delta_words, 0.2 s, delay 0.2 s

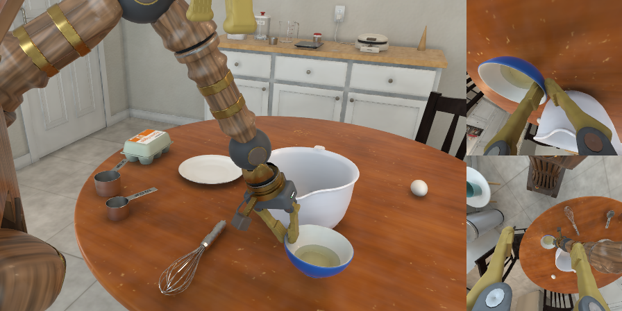R -15 36 431, 0 100 0, -39 0 92, 100. L 117 453 646, 39 91 13, -82 28 50, 4. Camera 553, 1 41 91, 100 -3 0

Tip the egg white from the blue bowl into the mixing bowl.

R right 0 tipaway 0 L left 1 up 29 near 1 tipnear 1 ccw 7 close 3
